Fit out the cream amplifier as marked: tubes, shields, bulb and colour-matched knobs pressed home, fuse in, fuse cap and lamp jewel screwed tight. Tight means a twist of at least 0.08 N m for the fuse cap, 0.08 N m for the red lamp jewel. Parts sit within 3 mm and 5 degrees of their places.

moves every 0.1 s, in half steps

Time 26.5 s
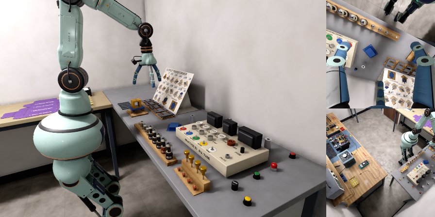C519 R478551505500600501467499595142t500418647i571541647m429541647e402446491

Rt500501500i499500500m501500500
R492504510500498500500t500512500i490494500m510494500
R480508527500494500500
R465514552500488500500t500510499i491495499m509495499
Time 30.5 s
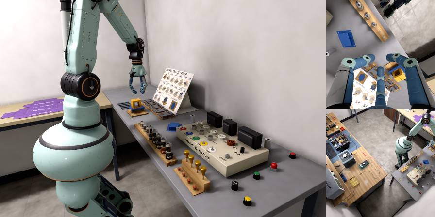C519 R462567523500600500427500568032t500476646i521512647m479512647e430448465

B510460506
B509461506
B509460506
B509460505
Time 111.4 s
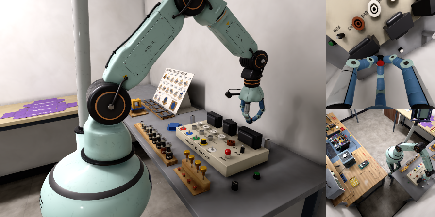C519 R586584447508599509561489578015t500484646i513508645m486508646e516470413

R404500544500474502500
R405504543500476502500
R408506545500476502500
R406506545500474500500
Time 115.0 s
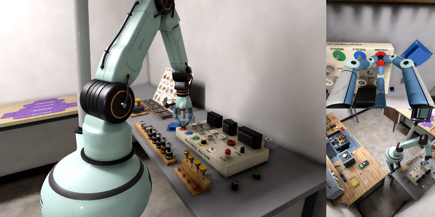C519 R519601477500600500505500600015t500484646i514507646m487508646e494466433

hold
R500506500t500523486i473485481m525484482
R500514500t500527482i468483475m530481476
R500518500i468482474m531481475
R500520500
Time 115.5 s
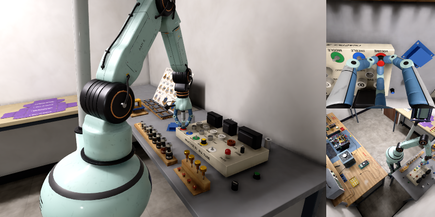C519 R519603477500600500505500600014t500485645i513508645m487507645e495467434

R500522500
R500528500
R502524501t500524485m533482473
hold
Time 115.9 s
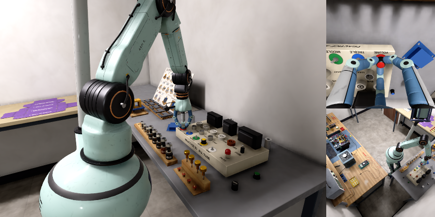C519 R519604477501600501505499600013t500486644i513507645m486506645e496468435

R502514501
R502504501
R502494501
R502488501
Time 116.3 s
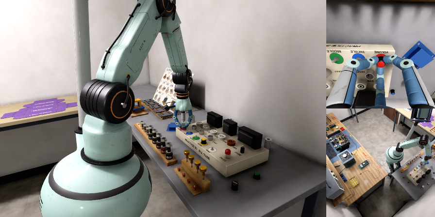C519 R519604477500600500505500600014t500486644i513507645m487507645e496468435

R502488501i468482473
hold
R500490502
hold
Rt500519489i474484481m526486481
R500496502t500507497i490494495m510495495
R502500501t500499500i501500500m499501500
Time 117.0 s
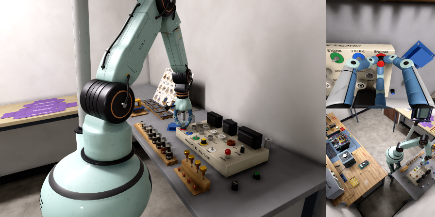C519 R519603477500600500505500600015t500485645i514508646m486507646e495468435

Rt500497500i502502500m497502500
R500502500t500496500i503503500m496503500
Rt500493500i506504499m494504500
Rt500493501i505503500
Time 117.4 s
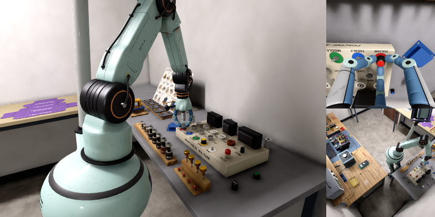C519 R519604477500600500505500600025t500479645i518511646m482510646e496468435

Rt500496501m497502501
hold
R500490500t500498501i503501501m498502501
R502474500m498502500
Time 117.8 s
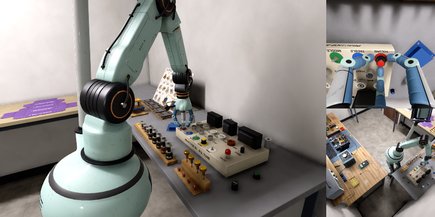C519 R519603477500600500505500600034t500475646i521513646m479512647e495467434

R513462511
R534460529500498500500
R555462549500496500500
R568466560500496500500
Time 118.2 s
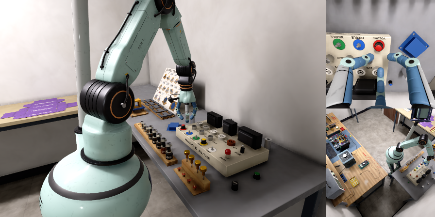C519 R526595483500600500504500600037t500474647i523513647m477513647e495466433

R576470566500496500500
R578472570500496500500
R581476571500496500500
R580482569500496500500
